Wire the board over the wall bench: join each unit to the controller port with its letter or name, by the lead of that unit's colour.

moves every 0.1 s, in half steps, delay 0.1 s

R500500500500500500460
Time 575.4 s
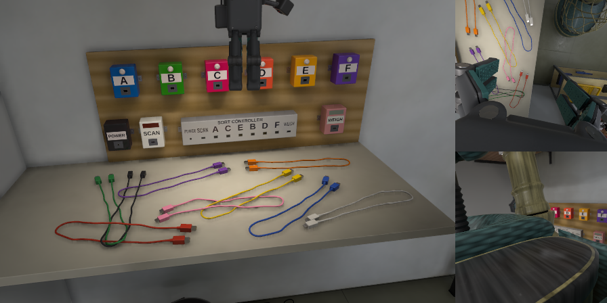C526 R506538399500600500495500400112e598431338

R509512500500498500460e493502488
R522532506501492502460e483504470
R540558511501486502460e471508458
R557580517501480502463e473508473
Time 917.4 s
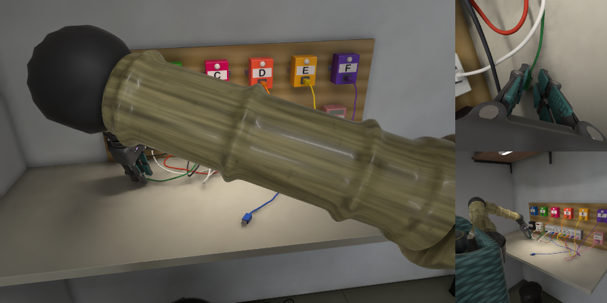C526 R431624465510592537467538414021e460521339

R500504500
R502504504
R503504507
R504506509
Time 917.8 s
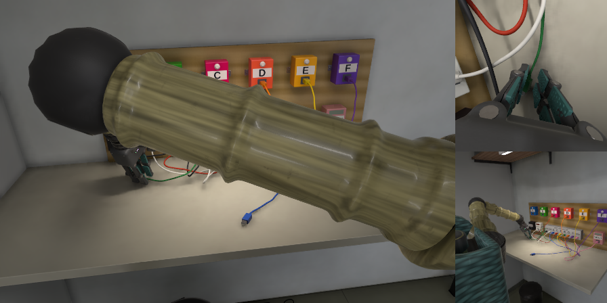C526 R431624465510592537467538414021e460521340

R503506507
R502508506
R502508504
R502506504
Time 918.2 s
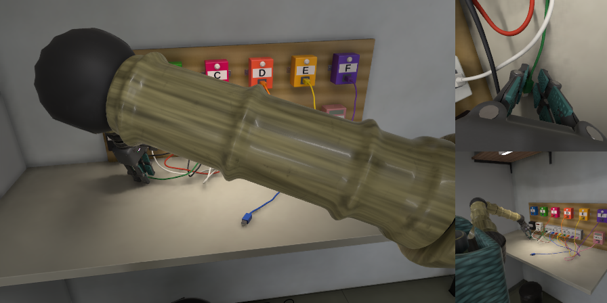C526 R432625467510592537467538414022e460522341

R502504506
R502504506
hold
hold
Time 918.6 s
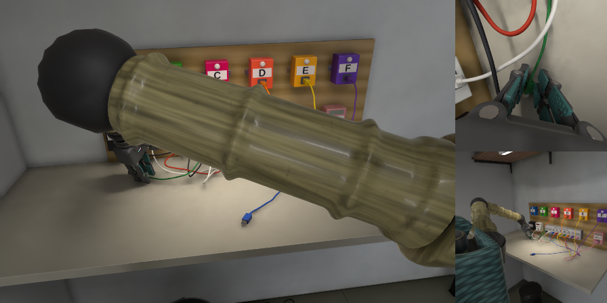C526 R432625468510593536467538414021e460522342

hold
R503504501500500500492
hold
hold
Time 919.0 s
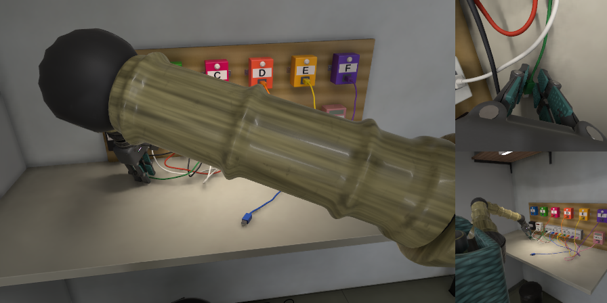C526 R432625468510593536467538414018e461522342

hold
hold
hold
R500500500485500506500
R498498496472500510500e530466559
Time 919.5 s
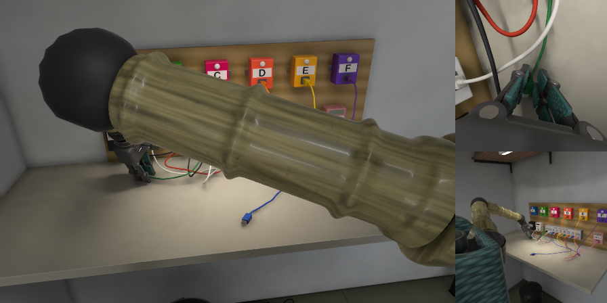C526 R432625468510593536467537413018e461522342

R496496486464500513500
R491494474464500513500
R490496472467500514500
R492500477471500513500e531482552
